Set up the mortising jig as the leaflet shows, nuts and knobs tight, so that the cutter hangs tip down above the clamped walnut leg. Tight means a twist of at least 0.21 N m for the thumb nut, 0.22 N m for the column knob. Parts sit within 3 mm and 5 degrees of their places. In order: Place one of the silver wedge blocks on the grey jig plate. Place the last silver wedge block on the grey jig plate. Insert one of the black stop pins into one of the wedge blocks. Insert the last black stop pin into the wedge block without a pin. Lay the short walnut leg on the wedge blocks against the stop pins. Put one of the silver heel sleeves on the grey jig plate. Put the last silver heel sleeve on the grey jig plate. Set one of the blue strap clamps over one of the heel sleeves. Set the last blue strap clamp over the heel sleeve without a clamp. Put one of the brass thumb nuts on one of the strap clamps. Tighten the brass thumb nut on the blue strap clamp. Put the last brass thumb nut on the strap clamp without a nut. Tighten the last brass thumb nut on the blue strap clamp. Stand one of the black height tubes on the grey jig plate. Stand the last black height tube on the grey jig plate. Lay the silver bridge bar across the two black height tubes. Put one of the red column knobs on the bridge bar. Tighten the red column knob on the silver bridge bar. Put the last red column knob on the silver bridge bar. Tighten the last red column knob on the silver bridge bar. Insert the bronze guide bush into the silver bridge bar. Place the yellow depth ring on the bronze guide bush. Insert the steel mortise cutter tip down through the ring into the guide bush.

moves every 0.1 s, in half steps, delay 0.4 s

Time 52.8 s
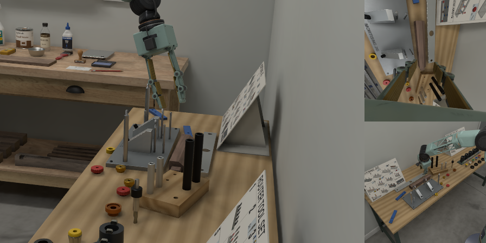C518 R498622697529591472589463471061e368490702

R541572492523482519500
R526594493512488510500
R511598493
R503586500
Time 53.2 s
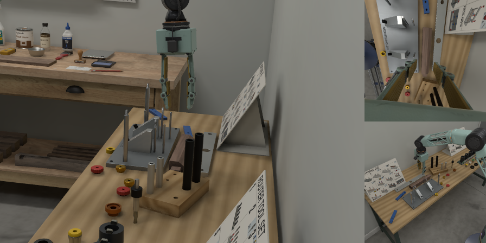C518 R505625696507599492597491478061e385501695

R500566497
R500544497500500497500
R500524497
R498508499
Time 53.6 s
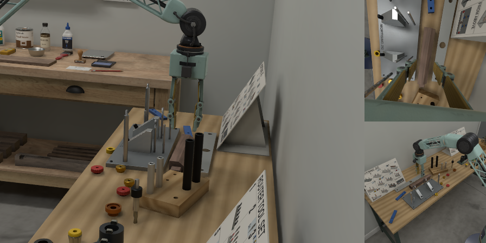C518 R510644696499600500599501486061e400515691

R500502500
hold
hold
hold
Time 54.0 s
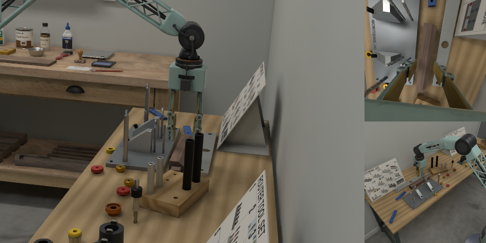C518 R510653695500600500599500486061e403518691

hold
R498500499
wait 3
R500508500
R500518500
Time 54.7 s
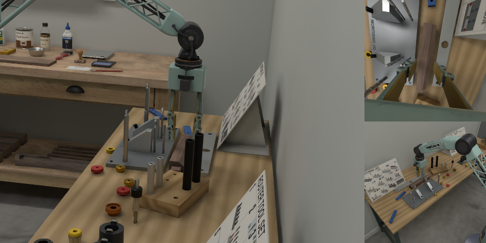C518 R510653695500600500599500485061e403518691

R500532500
R500542500
R503544500
R500538500
R500524500
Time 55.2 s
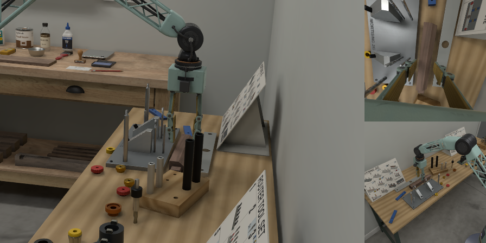C518 R509655695500600500599500485061e403518691

R500514500
R500508500
hold
R500500500
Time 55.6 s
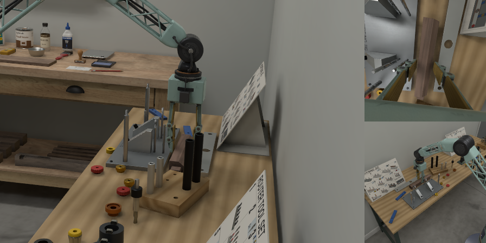C518 R510664695500600500599500485061e406522691

R500498500500500500460
R500500500500500500460
R500500500500500500460
R500500500500500500460
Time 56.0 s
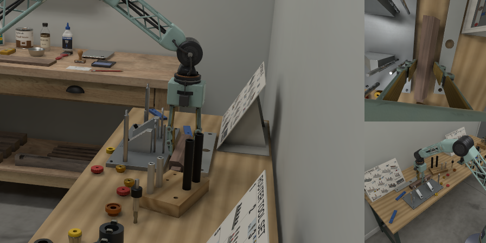C518 R510666695500600500599500485061e407523691

R500500500500500500490
R500500500500500500490
R500500500500500500490
hold
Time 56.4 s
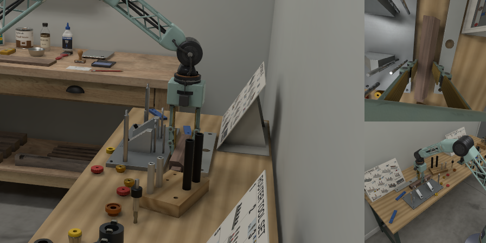C518 R510666695500600500599500485049e407523691

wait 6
R500488500
R500472500
R500442500
R500416500
R500392500
R500382500
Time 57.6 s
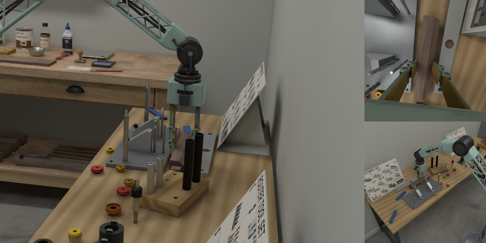C518 R510665695500600500599500485049e407522691

R496376502500500500500
R488376505500500497500
R467390517499500492500
R448408527497500485500
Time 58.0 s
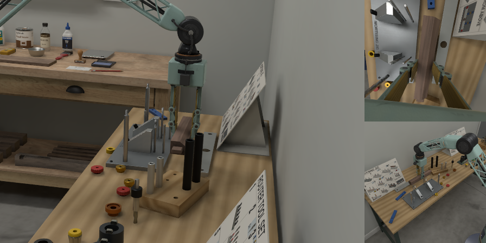C518 R509648695501600500599499485049e401516691

R435436534496498481500
R431460536497498479500
R427476537498500480500
R420482539498500477500
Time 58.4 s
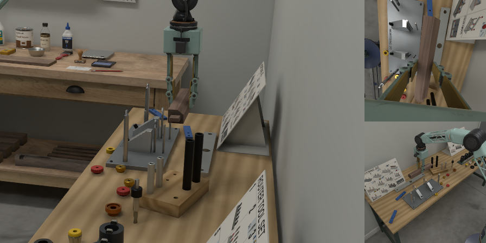C518 R506623697504600500599496485049e389505691

R414488543497498476500
R409494546497498476500
R408496548497498476500
R414500543498500477500
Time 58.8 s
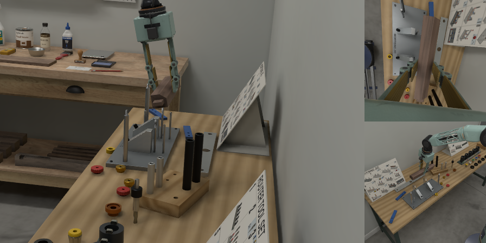C518 R489613706524597497596475486049e364487695

R432510534499500483500
R450518526499500489500
R460524519498500493500
R470528514498500493500
